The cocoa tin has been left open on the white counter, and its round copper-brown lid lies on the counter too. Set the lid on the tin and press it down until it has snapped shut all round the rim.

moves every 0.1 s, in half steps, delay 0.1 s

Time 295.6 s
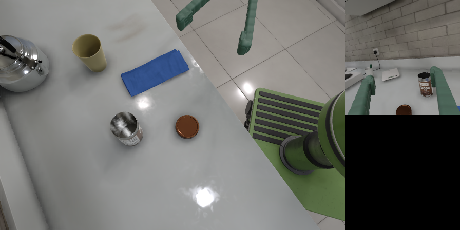C571 R521603336451514414414507550140e600517358

hold
R499510490502506498500
R497526476506512492500
R496540462509520489500
R495548456513524487500
R495554452515526485500
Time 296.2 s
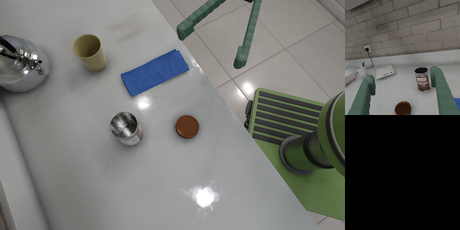C571 R520611328441523423422509562140e601509353

R495556452513526483500
R495556452513526483500
R493556453515526483500
R493556453515526483500
R493558455513526483500
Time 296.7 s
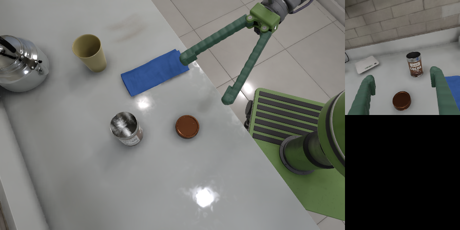C571 R518626315428541444442510581140e597500342

R493560457513526483500
R490560459513528483500
R488562461513528483500
R488564463513526483500
R486564469515528485500
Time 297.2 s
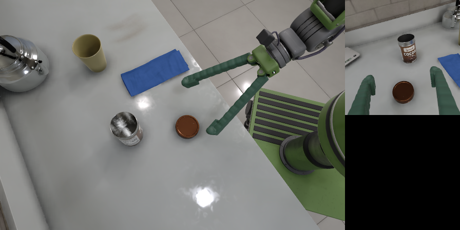C571 R516643304425558468466507594140e585499326

R484564473515528485500
R487558481513524485500
R489546491509520489500
R492526498504512494500
R496510500
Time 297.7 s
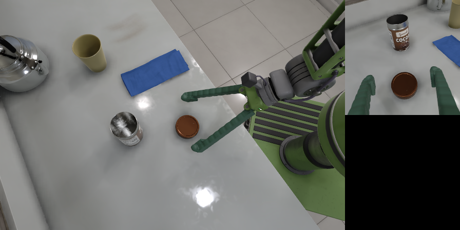C571 R513657299427568489485501599140e574504308

R498500502502502498500
hold
R500500500500500500500
hold
R500500500500500500460
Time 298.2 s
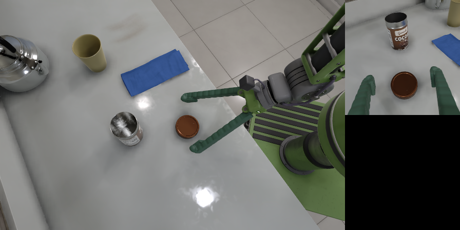C571 R512657299428568490486500599140e574504307

R494510500500500500460
R488526499500500500460
R488532501
R492530500
R496520500500500502460
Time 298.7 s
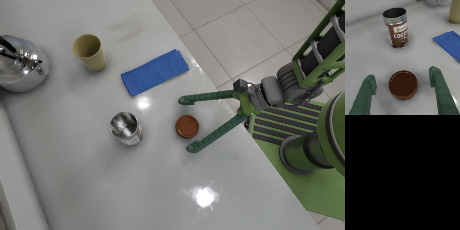C571 R510663299428568490486500599127e571510308

R498514500500500500460
R500506500500500500460
R502502500500500500460
R502500500500500500462
hold
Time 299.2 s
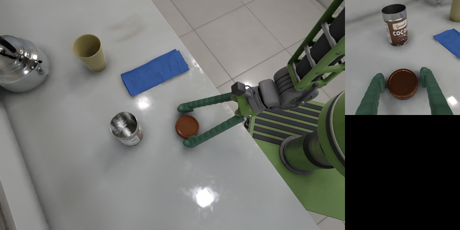C571 R510665299427568489486500599085e570512308

hold
hold
R498482500
R494458500
R486434497500500502500
